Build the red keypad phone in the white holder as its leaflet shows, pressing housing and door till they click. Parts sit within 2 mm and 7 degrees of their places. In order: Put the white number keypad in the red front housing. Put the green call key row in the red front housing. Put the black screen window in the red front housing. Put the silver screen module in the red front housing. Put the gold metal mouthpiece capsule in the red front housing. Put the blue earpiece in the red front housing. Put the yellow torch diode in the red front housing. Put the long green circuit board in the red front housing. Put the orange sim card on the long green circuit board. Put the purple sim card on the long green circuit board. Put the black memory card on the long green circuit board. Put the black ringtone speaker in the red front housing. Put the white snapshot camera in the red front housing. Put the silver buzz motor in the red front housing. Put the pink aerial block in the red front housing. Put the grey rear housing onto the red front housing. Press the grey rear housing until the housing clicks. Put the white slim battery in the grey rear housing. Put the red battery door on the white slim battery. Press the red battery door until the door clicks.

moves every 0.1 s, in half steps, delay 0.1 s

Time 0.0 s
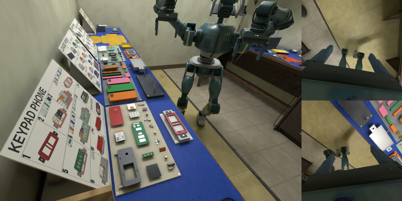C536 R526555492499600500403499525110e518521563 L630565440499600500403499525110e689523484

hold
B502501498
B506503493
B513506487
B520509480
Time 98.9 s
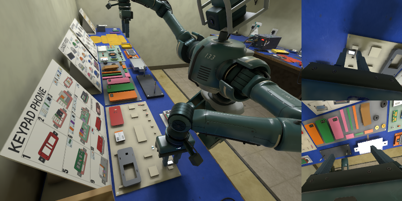C536 R464555484500600501469499595110e521522530 L524621321499600502404499473030e596557299

L500500500500500500496
hold
L500500500500500500497
hold
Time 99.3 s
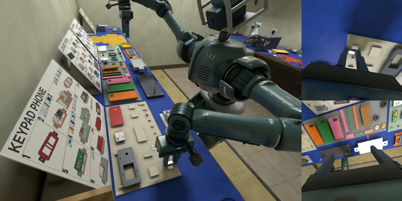C536 R464555484500600501469499595110e521522530 L524621321499600502404499473023e596557299

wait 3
L500488500
L501476504
L503476522
L507482544500498500500
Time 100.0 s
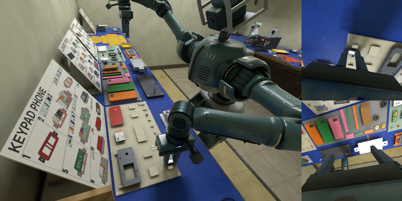C536 R464555484500600501469499595110e521522530 L524619321499600502404499473024e596557299

L511478568
L513474584500498500500
L512482590500498500500e470474506
L515494590
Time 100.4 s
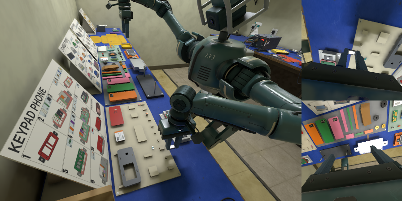C536 R464555484500600501469499595110e521522530 L527614334499600501404499471024e593554300

L515498590502498499500
L515500590502496499500
L513500591
L513502588500498500500e438468524
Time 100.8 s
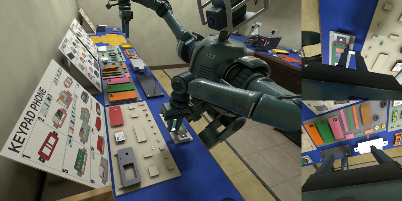C536 R464555484500600501469499595110e521521530 L530613354499600501405500469024e584549302

L511504575
L509506557
L505510531
L501514509
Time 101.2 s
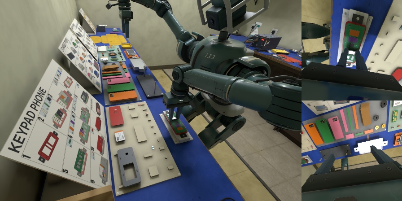C536 R464555484500600501469499595110e521521530 L533614370499600501405500469024e572543308

L500510500
hold
hold
hold
hold
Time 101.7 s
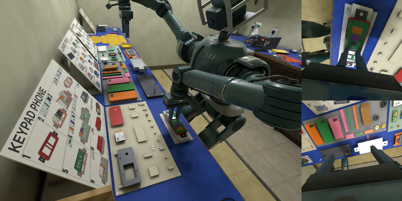C536 R464555484500600501469499595110e521521530 L533616371500600501405500469024e570544308

L500500500500498500500
hold
hold
hold
L500500500500500500505
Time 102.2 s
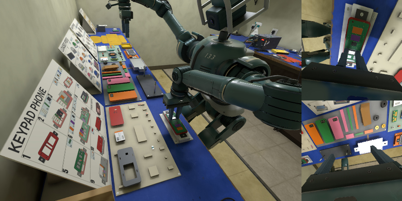C536 R464555484500600501469499595110e521521530 L533616371500600501405500468024e570544308

hold
hold
hold
L500490500
L496482501
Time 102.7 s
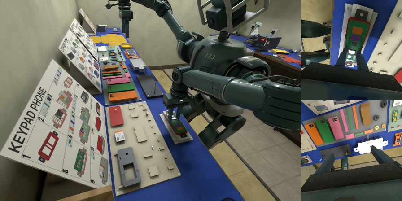C536 R464555484500600501469499595110e521521530 L533615371500600501405500468029e570544308

L477484506
L456490514500500500488
L433496523e448486530
L418500526e436488541
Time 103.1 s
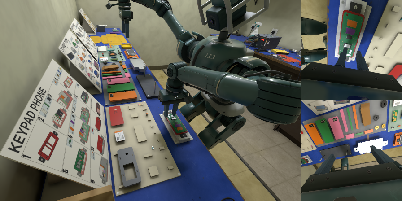C536 R464555484500600501469499595110e521521530 L526612373500600501405500468023e567542310

L413506530
L415510528
L427518525
L444522518
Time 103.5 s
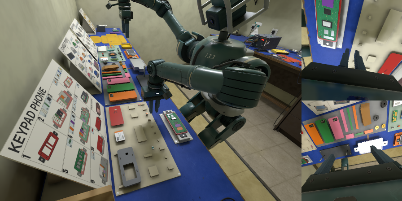C536 R464555484500600501469499595110e521521530 L508614380500600501405501468017e553542320

L470516509
L490506503
hold
hold
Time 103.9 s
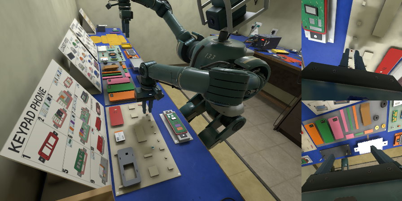C536 R464555484500600501469499595110e521521530 L502617381500600501405500468017e547544324

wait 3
L500508500
L500514500
L501514502
L501510502
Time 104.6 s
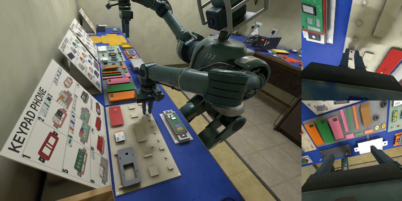C536 R464555484500600501469499595110e521521530 L502618381500600501405500468017e547545324

L500506500
hold
hold
L500500500500500500497
L500500500500500500496
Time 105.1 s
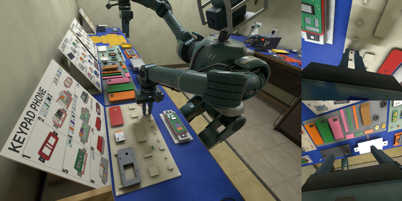C536 R464555484500600501469499595110e521521530 L502619381500600501405500468017e546545324

hold
L500500500500500500497
hold
hold
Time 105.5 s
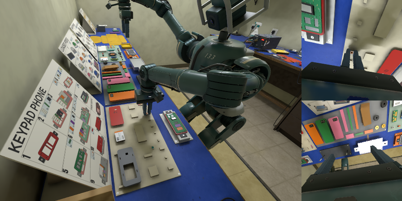C536 R464555484500600501469499595110e521521530 L502619381500600501405500468011e546545324

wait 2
L500490500
L504478499
L521476495
L543480492
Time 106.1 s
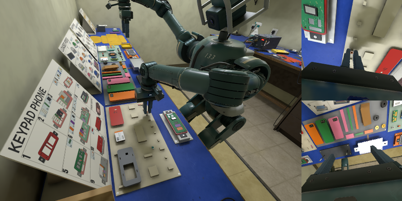C536 R464555484500600501469499595110e521521530 L502617381500600501405500468010e547544324

L565482488e544480472
L580482488
L586488486
L583496486
